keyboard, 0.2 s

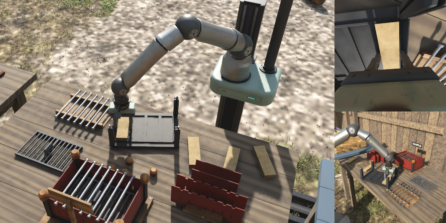R -161 1151 1135, 0 100 0, -100 0 0, 56. Base. Camera 1189, 2 68 73, 100 -3 0

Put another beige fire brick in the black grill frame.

> d1 r23
